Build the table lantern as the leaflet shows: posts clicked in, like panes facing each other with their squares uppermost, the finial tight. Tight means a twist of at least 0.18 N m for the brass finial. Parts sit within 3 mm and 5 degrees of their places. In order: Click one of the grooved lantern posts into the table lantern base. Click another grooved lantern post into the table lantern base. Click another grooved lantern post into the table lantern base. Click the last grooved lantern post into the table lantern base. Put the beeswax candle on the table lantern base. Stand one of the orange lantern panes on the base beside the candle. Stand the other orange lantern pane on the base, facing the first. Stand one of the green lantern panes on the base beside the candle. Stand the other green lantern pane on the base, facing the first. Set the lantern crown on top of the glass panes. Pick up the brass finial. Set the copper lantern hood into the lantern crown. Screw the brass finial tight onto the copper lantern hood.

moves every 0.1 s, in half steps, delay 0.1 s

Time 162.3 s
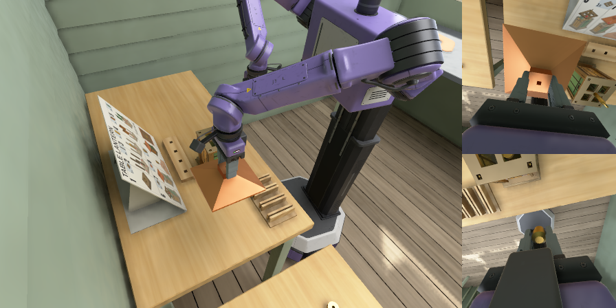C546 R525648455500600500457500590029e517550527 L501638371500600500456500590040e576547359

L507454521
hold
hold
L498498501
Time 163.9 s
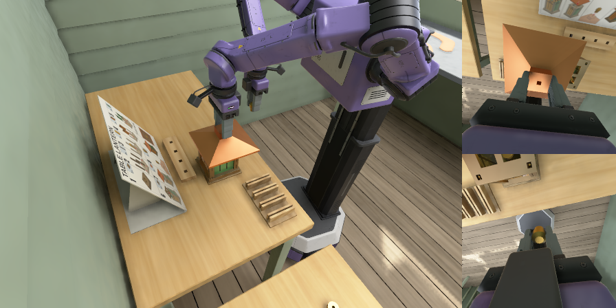C546 R525648455500600500457500590029e517550527 L497629401500600499457501590040e569541374

L479516621
L483532607
L489554572
L494570535
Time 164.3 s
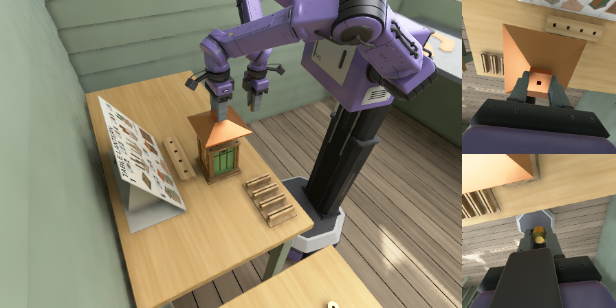C546 R525648455500600500457500590029e517550527 L493632423500600499457501590040e561543387

L498570505
L500560496
L503542496
L502530499
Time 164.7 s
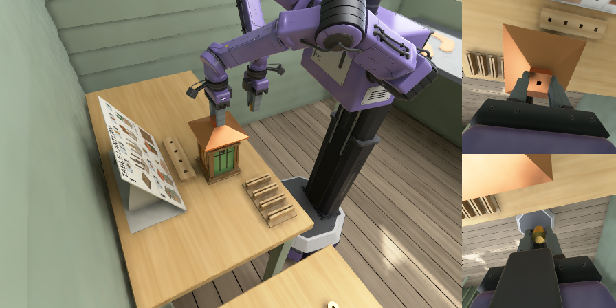C546 R525648455500600500457500590029e517550527 L492644427500600499457501590040e556549391

L502520499
L500518500
L501518497
L501518497
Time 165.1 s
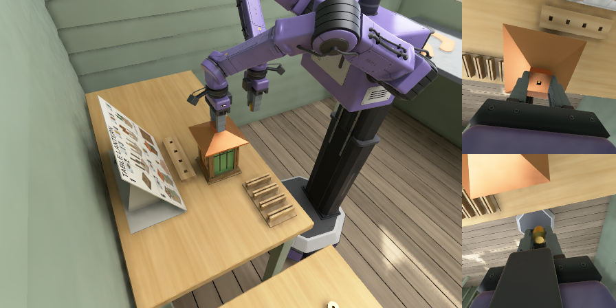C546 R525648455500600500457500590029e517550527 L492649427500600499457501590040e555551391

L502512499
hold
L502500499500500500500
hold
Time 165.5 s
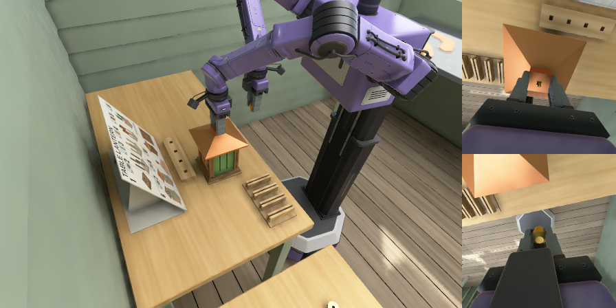C546 R525648455500600500457500590029e517550527 L492651427500600500457500590040e554552391

L500500500
L500502500500500500520
hold
L502496499
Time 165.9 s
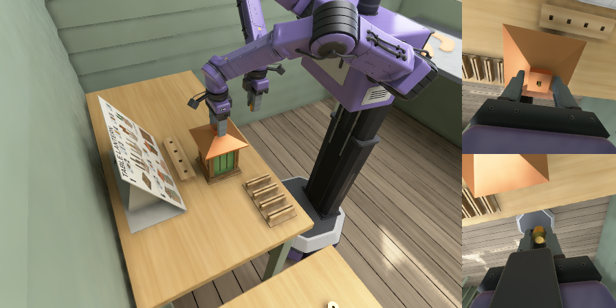C546 R525648455500600500457500590029e517550527 L492651427500600500457500590060e554552391

L504464491
R495496496 L513432477
R474486478 L524414448
R448476455 L542418423e560446431
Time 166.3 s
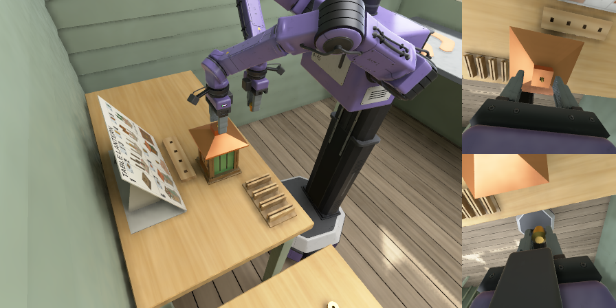C546 R524648455500600500457500590029e517550527 L493644425500600500457500590060e556549390

R425466434 L552432399
R412462425 L557444387
R407460421 L557456383
R408462423 L559462382
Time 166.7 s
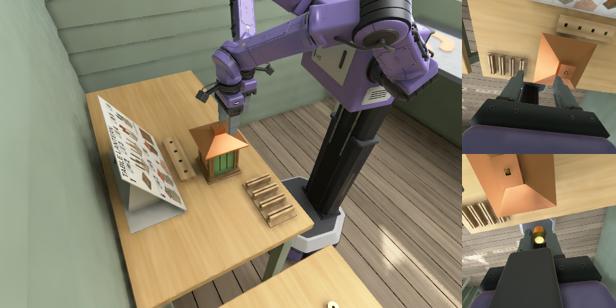C546 R512642444500600500457500590029e517551521 L502633408499600500457499590060e568540377

R413468427 L561470382
R418476433 L562478380
R429484441 L560488383
R441492450 L556496390
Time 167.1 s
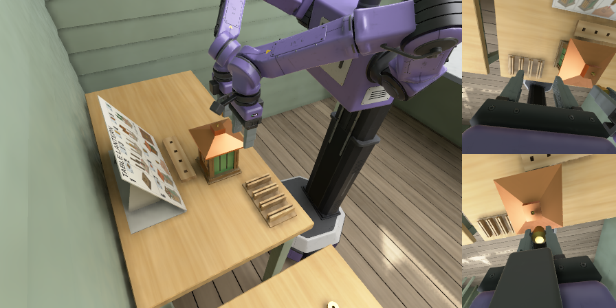C546 R497636431501600500457500590029e516555509 L513627387499600500457499590060e583537363

R462498468 L547502406
Re505502479 L539504424
L525502454
hold
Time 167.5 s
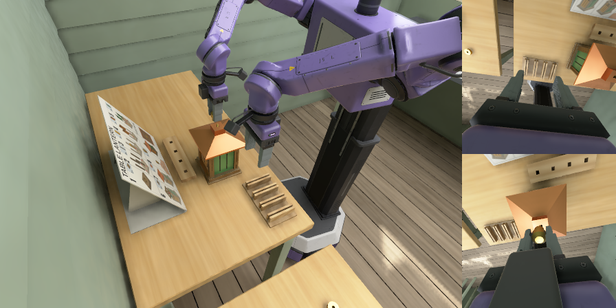C546 R490636425500600500457500590029e517558502 L521627371499600501457499590060e595539354

L504500495
hold
hold
hold
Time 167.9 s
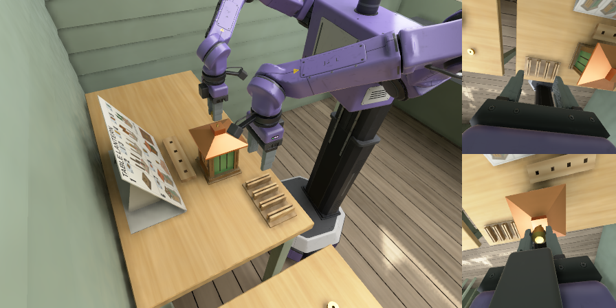C546 R490636426500600500457500590029e517557502 L522628370500600500457500590060e597539353

hold
R508510507
R513522511
R513532511
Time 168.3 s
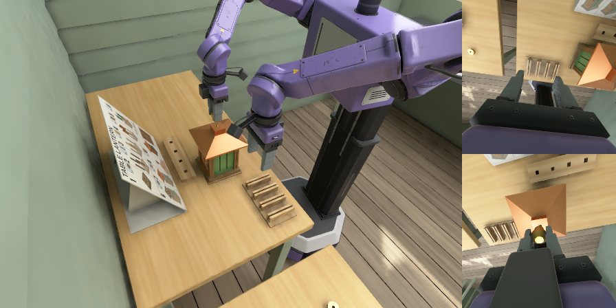C546 R491637426500600500457500590029e517557502 L522628370500600500457500590060e597539353

R506530506
R501526502
R500520500
R500512500
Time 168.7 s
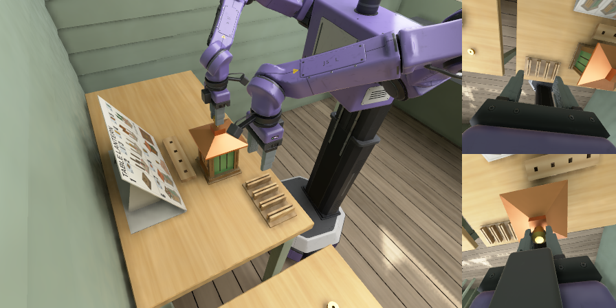C546 R492642427500600500457500590029e516559503 L522628370500600500457500590060e597539353

hold
hold
hold
R500502500500550500506
R500506500500598500500
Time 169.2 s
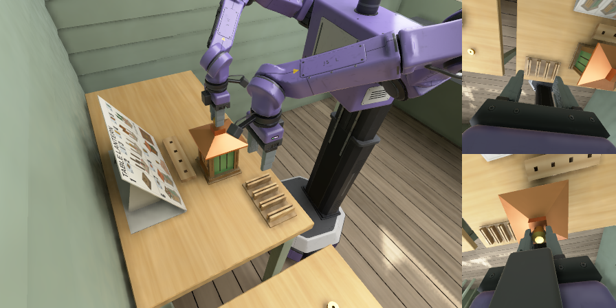C546 R492643427500600500457500590029e516560503 L522628370500600500457500590060e597539353

R500506500500636500500
R500502500499644498500
R500502500499646498500e506490494
R500502500500646500500
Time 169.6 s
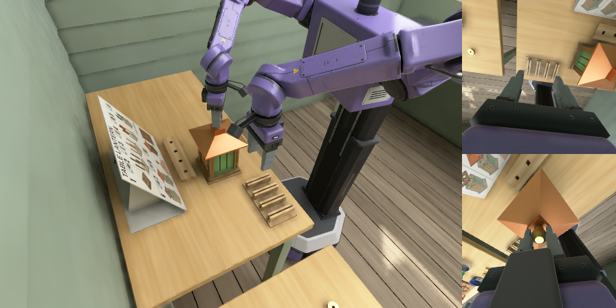C546 R492644427500600500523500597029e516560502 L522627370500600500457500590060e597539353

R501502502500644500500
R501502502500646500500
R501502502500646500500
R501502502502646499500
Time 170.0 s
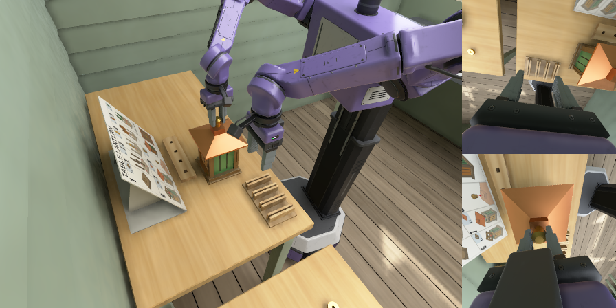C546 R492644427500600500590500544029e517558501 L522628370500600500457500590060e597539353

R501502502502644499500e508490489
R501500502502646499500
R501500502500646500500
R501500502500646500500e510486490
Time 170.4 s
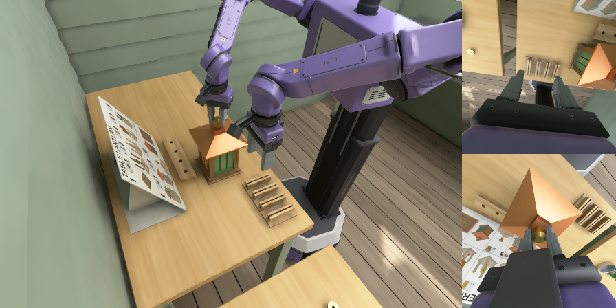C546 R492644427500600500591500458029e518556500 L522627370500600500457500590060e597539353

R503500501500646500500
R503500501500646500500
R503500501499646498500e511486487
R502500499499644498500
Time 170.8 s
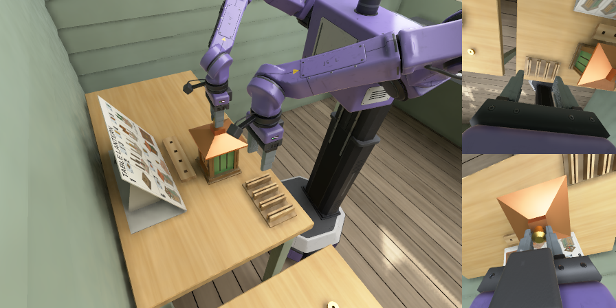C546 R492644427500600500524500403029e520554498 L522628370500600500457500590060e597539353

R502500499499644498500
R502500499500646500500
R500500500502646499500e517484482
R500500500502646499500
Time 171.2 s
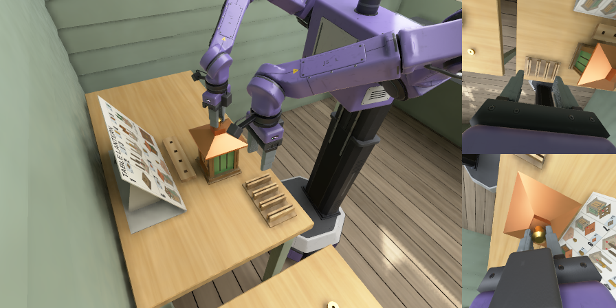C546 R492644427500600500441500420029e522551496 L522628370500600500457500590060e597539353

R500500500500646500500
R500500500500646500500
R500500500502644499500e525484475
R500500500502636499500
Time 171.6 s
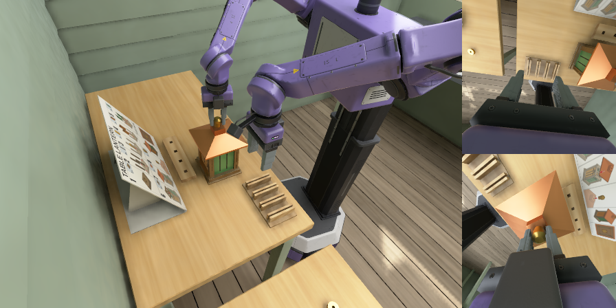C546 R492644427500600500400500496029e525549493 L522628370500600500457500590060e597539353

R500500500500596500500
R500500500500550500500
hold
hold
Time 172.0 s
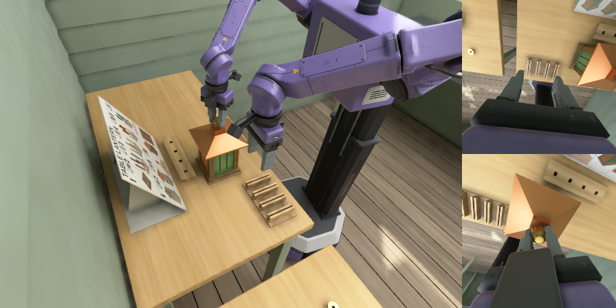C546 R492644427500600500417500556029e529546490 L522628370500600500457500590060e597539353

hold
R500500500500500500510
R500500500500500500509
hold
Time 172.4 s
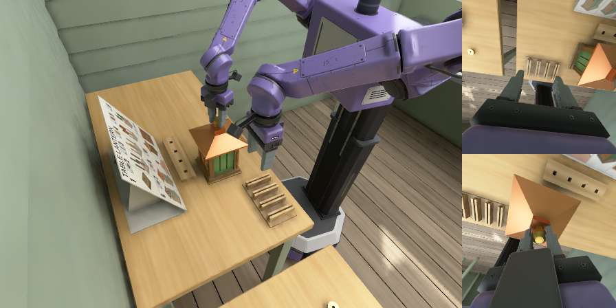C546 R492644427500600500418500557031e529546489 L522628370500600500457500590060e597539353

hold
R500500500500492500500
R500500500500450500500
R500500500500404500500
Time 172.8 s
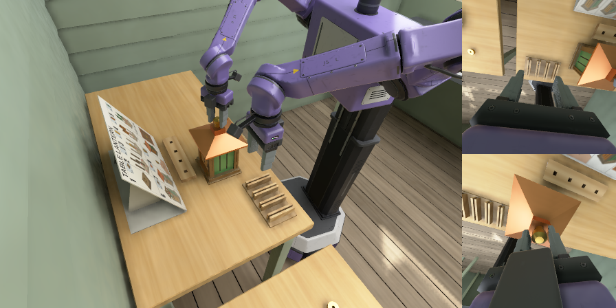C546 R492644427500600500416500555038e529547489 L522628370500600500457500590060e597539353

R500500500500368500500
R498500501500358500500e479516520
R501500502500354500500
R500500500500354500500
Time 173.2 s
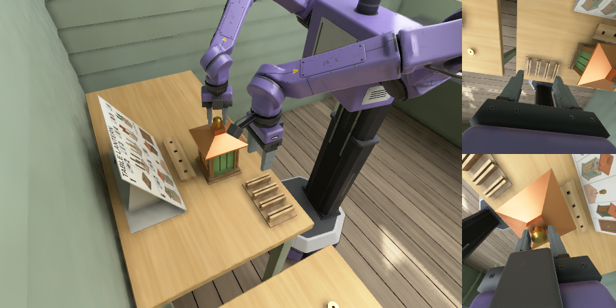C546 R492644427500600500402500482038e525549493 L522628370500600500457500590060e597539353

R502500499500354500500
R500500500500354500500e485514515
R501500502499356498500
R501500502500354500500
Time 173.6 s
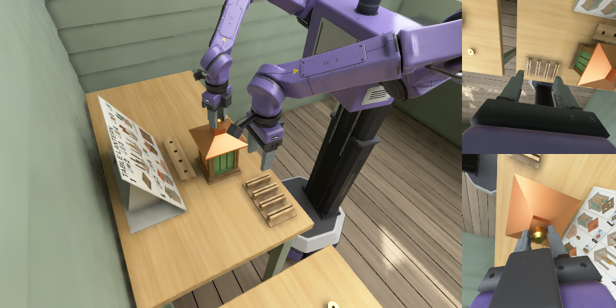C546 R492644427500600500453500412038e522552496 L522628370500600500457500590060e597539353

R500500500500356500500
R500500500498354501500e490512510
R500500500497354499500
R501500502500354500500
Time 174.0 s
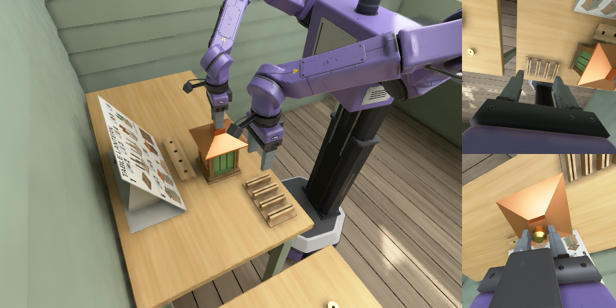C546 R492644427500600500538500408038e520554498 L522628370500600500457500590060e597539353

R500500500500356500500
R500498500500356500500
R500500500500356500500e494508506
R500500500500354500500
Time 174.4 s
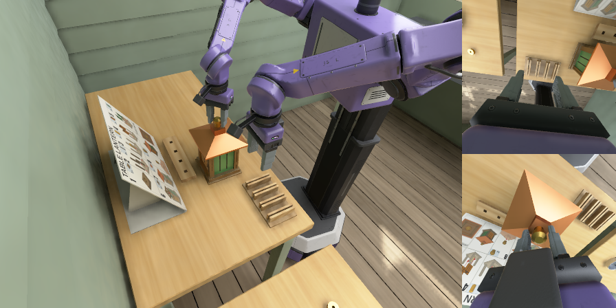C546 R492644427500600500596500471038e518557500 L522628370500600500457500590060e597539353

R500500500498354501500
R500500500499354498500
R501500502500354500500
R501500502500354500500
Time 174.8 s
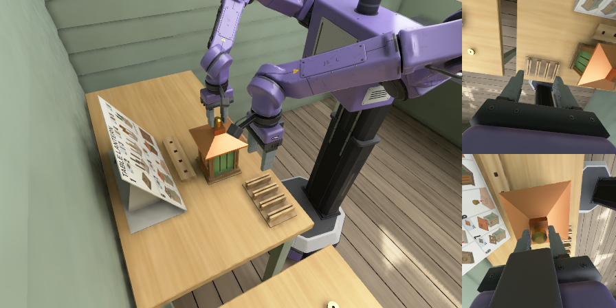C546 R492644427500600500583500556038e517558502 L522628370500600500457500590060e597539353

R500498500500354500500e497504504
R500500500500356500500
R502500499500356500500
R502500499500364500496
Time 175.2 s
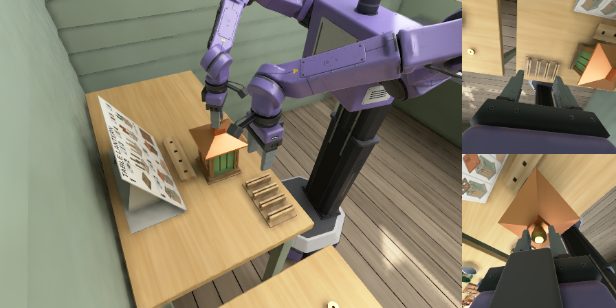C546 R492644427500600500509500600038e516560502 L522628370500600500457500590060e597539353

R500500500500404500500
R498500501500450500500
hold
hold
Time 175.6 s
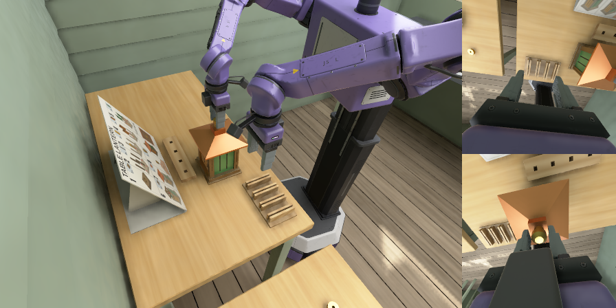C546 R492644427500600500457500590037e515561503 L522628370500600500457500590060e597539353

R503500501500500500496
hold
R501500502500500500496
hold
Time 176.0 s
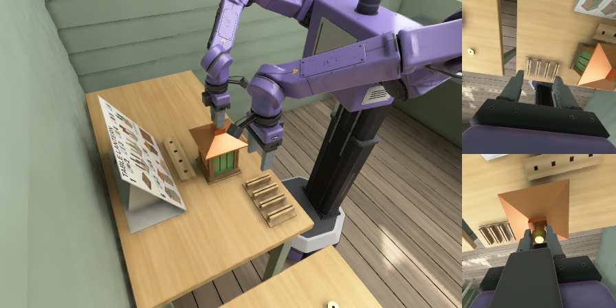C546 R492644427500600500457500590029e515561503 L522628370500600500457500590060e597539353

R500500500500500500496
R500500500500508500500
R500500500500550500500e504494495
R500502500500598500500
R500502500500632500500
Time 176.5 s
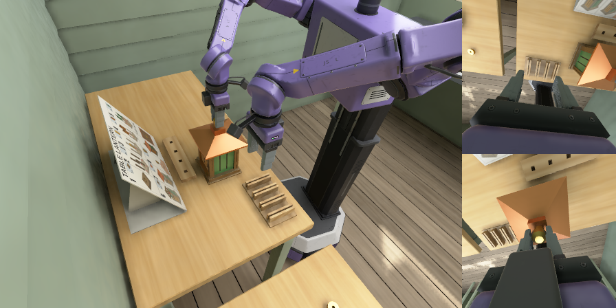C546 R492644427500600500471500596029e515561503 L522628370500600500457500590060e597539353

R500502500500642500500
R500502500500644500500e504492495
R501502502500646500500
R501502502500646500500
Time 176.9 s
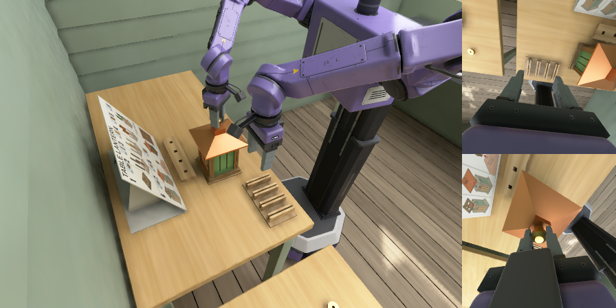C546 R492644427500600500553500585029e516560502 L522627370500600500457500590060e597539353

R501502502500646500500
R501502502500646500500e507490492
R501502502500646500500
R501502502500646500500
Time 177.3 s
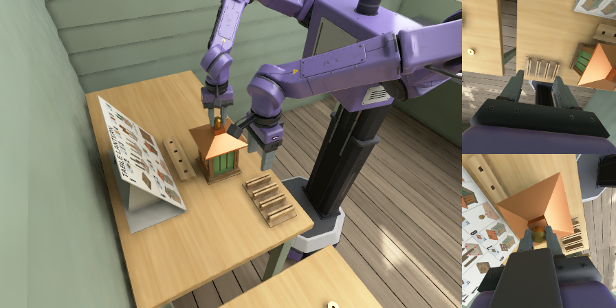C546 R492644427500600500599500512029e517558501 L522628370500600500457500590060e597539353

R501502502499646498500e507488492
R501502502499646498500
R502502504501646497500
R504502503502646499500
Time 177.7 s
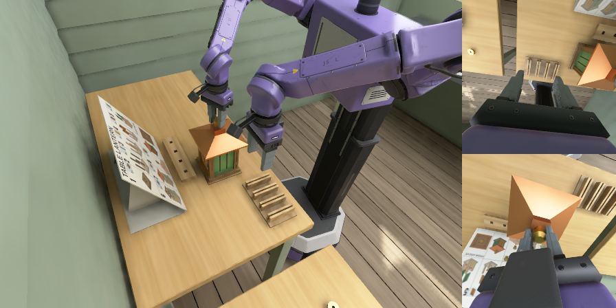C546 R492644427500600500572500430029e518556500 L522628370500600500457500590060e597539353

R503502501502646499500
R503502501502644499500e513486486
R503502501500644500500
R503502501502646499500
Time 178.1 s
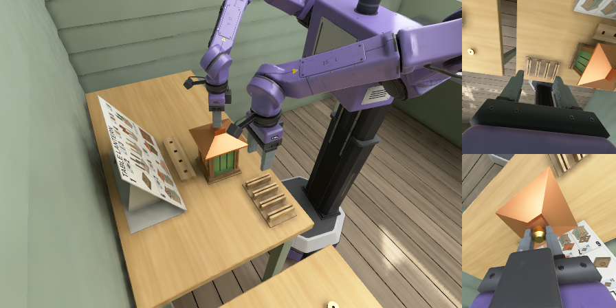C546 R492644427500600500492500400029e520554498 L522628370500600500457500590060e597539353

R503502501502646499500e516484484
R503502501499646498500
R503502501500644500500
R502502499502646499500
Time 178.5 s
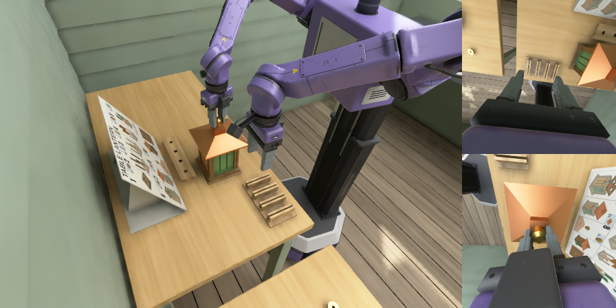C546 R492644427500600500417499444029e522551496 L522628370500600500457500590060e597539353

R502500499502646499500e522486477
R502500499499646498500
R502500499500636500500
R502500499500596500500
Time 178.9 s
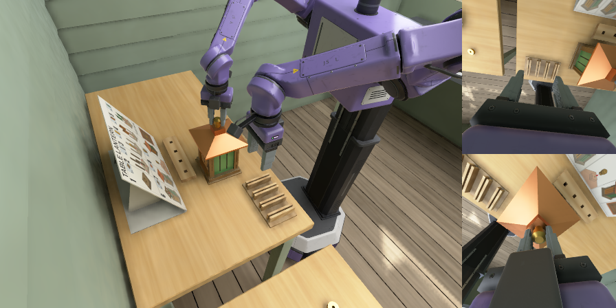C546 R492644427500600500404500528029e526548492 L522628370500600500457500590060e597539353

hold
R500500500499514498500
hold
hold
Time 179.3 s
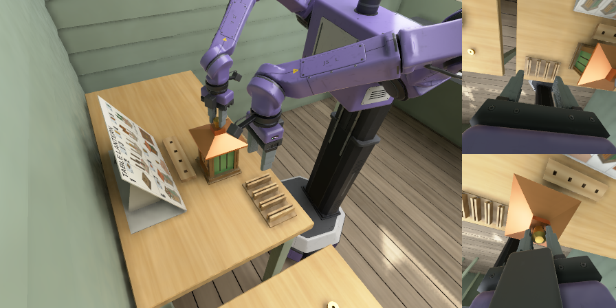C546 R492644427500600500418500557029e528547491 L522628370500600500457500590060e597539353

R500500500500500500510
R500500500500500500509
hold
R500500500
R500500500500492500500
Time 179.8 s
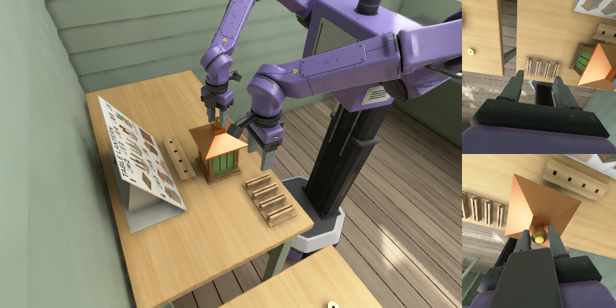C546 R492644427500600500418500557038e528547491 L522628370500600500457500590060e597539353

R500500500500450500500e496504505
R500500500500404500500
R500500500500368500500
R500500500500356500500
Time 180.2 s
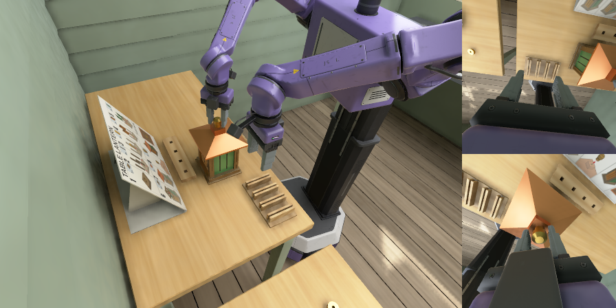C546 R492644427500600500403500525038e527548491 L522628370500600500457500590060e597539353

R500500500500354500500e481514519
R500500500500354500500
R500500500500356500500
R500500500500356500500
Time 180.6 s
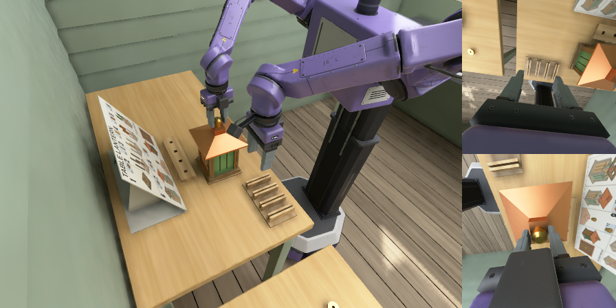C546 R492644427500600500419500441038e523551495 L522627370500600500457500590060e597539353

R501500502500354500500e487514514
R501500502500354500500
R500500500500354500500
R500500500500356500500
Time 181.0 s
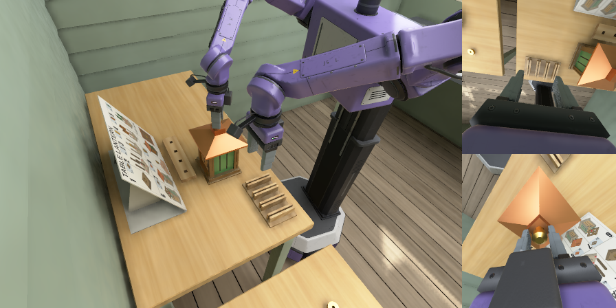C546 R492644427500600500495500400038e520553498 L522628370500600500457500590060e597539353

R500500500497354499500e490512510
R500500500499354498500
R500500500498354501500
R500500500498356501500
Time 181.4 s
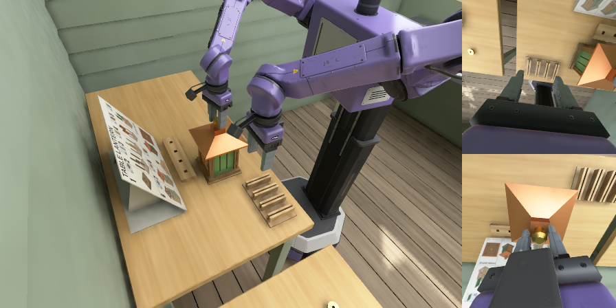C546 R492644427500600500574500433038e519556500 L522628370500600500457500590060e597539353

R501500502500356500500
R500500500500356500500
R500500500500354500500e495508503
R500500500500354500500
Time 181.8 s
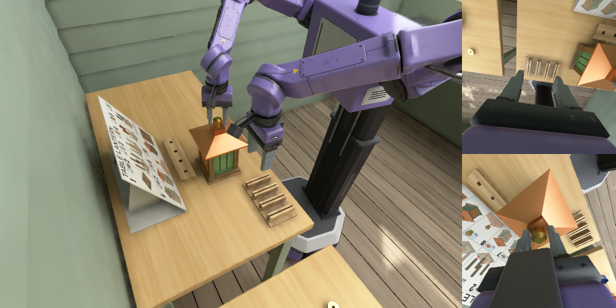C546 R492644427500600500599500514038e517558501 L522628370500600500457500590060e597539353

R500498500500354500500
R500498500500354500500
R500500500500354500500
R501502502500356500500e497504504
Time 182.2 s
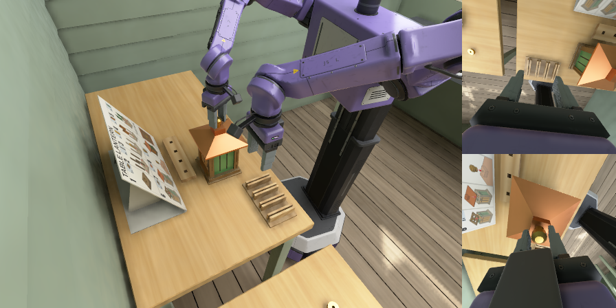C546 R492644427500600500551500586038e516560502 L522628370500600500457500590060e597539353

R500500500500356500500
R500500500500362500496
R500500500500404500500
R500500500500450500496
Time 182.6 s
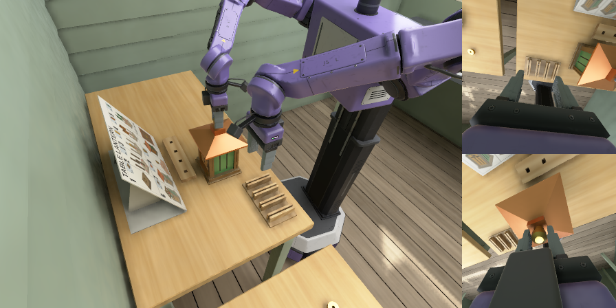C546 R492644427500600500468500595034e515561503 L522628370500600500457500590060e597539353

hold
R500500500500498500496
hold
R500500500500510500496
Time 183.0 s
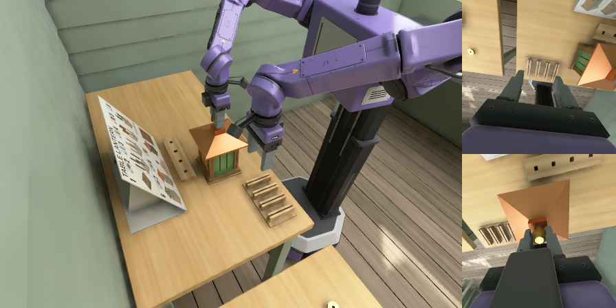C546 R492644427500600500457500590029e515561503 L522628370500600500457500590060e597539353

R500500500500550500500
R500502500500598500500
R501502502500632500500e504492495
R501502502500642500500
